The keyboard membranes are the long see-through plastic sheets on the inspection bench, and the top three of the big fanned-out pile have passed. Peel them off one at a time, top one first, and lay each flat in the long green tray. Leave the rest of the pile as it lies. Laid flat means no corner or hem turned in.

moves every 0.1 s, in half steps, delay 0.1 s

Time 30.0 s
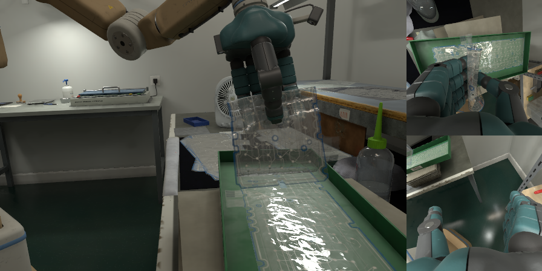C514 R405532268573568504483524404156t500404681i543593684m514593684r486593684l457593684e291500316 L531525380515593467486469406000t500513675i543490683m514490683r486490683l457490683e458484453

L495514421483502506500
L495524433485502504500
L497538451490502503500
L499548474494500501500
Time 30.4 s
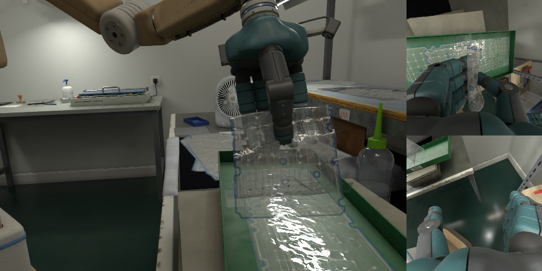C514 R405532268573568504483524404156t500404681i543593684m514593684r486593684l457593684e291500316 L530530363510590457486458410000t500513675i543490683m514490683r486490683l457490683e457480442

L499550490
L498548500
L498540502
L498524504t500499500i500496500m500497500r500496500l500496500
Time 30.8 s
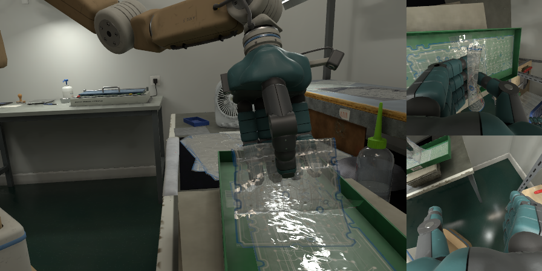C514 R405532268573568504483524404156t500404681i543593684m514593684r486593684l457593684e290500316 L531540360510589455487457411000t500513675i543490683m514490683r486490683l457490683e456480437

Lt500525505i500477502m500477502r500477502l500477502
Lt500541505i500461501m500461501r500461501l500461501
Lt500541505i500465501m500467501r500467501
Lt500540500i500479499r500480499l500479499
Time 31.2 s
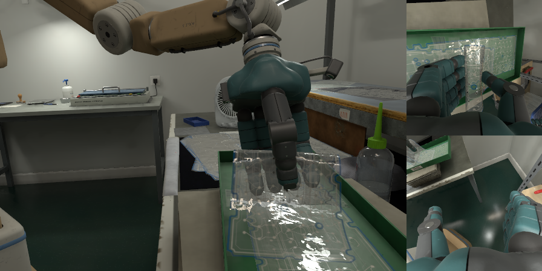C514 R405532268573568504483524404156t500404681i543593684m514593684r486593684l457593684e291500316 L531544360510589455487457411047t500535680i543462685m514462685r486462685l457462685e455481437

Lt500531498i500487499m500489499r500489499l500487499
Lt500518498i500493499l500493499
Lt500501499
Lt500493501
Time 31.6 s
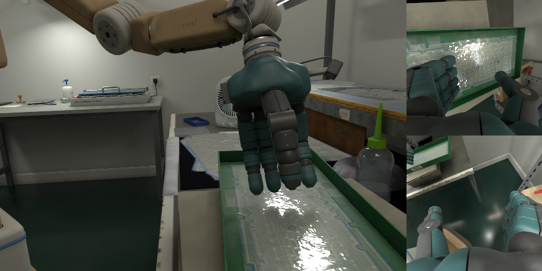C514 R405532268573568504483524404156t500404681i543593684m514593684r486593684l457593684e291500316 L531544360510589455487457411094t500566680i543446684m514446684r486446684l457446684e455481437

Lt500492501
hold
hold
hold
hold
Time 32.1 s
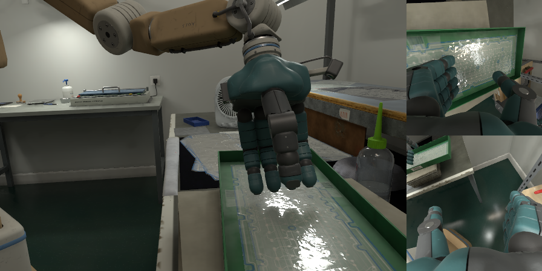C514 R405532268573568504483524404156t500404681i543593684m514593684r486593684l457593684e291500316 L531544360510589455487457411087t500559681i543446684m514446684r486446684l457446684e455481437

hold
L497496506
hold
L497496506
hold
L498496504
hold
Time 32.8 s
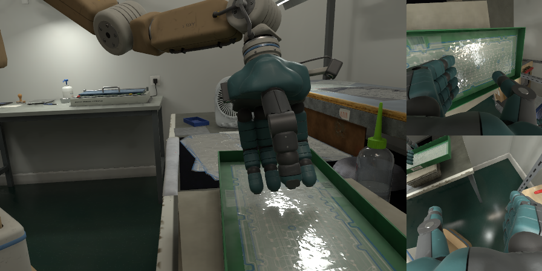C514 R405532268573568504483524404156t500404681i543593684m514593684r486593684l457593684e291500316 L531544360510589455487457411087t500558681i543446684m514446684r486446684l457446684e455481437

L497484506t500503500i500496500m500496500r500496500l500496500
L497464512
L496448520t500505500i500494500m500494500r500494500l500494500
L495440524t500507500i500493500m500493500r500493500l500493500
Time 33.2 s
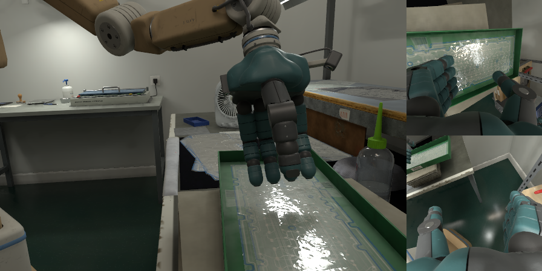C514 R405532268573568504483524404156t500404681i543593684m514593684r486593684l457593684e291500316 L531539361511589456487457411091t500560681i543443684m514443684r486443684l457443684e456482438

L496440532500498498500t500505500i500496500m500496500r500496500l500496500
L497444546502496496500t500509500i500493500m500493500r500493500l500493500
L499454566507494495500t500505500i500496500m500496500r500496500l500496500
L500468587509490491500t500506500i500494500m500494500r500494500l500494500
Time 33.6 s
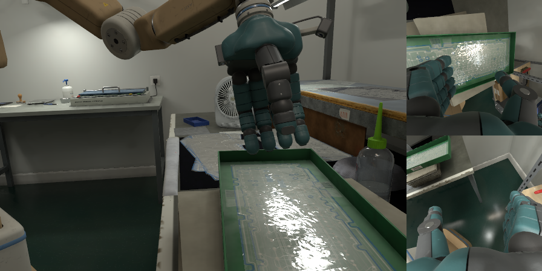C514 R405532268573568505483524404156t500404681i543593684m514593684r486593684l457593684e291500316 L530527369514589457488459410105t500567681i543436684m514436684r486436684l457436684e456483446

L499482600511488487500
L500490609513486487500
L500494607513486487500
L500498607513486487500
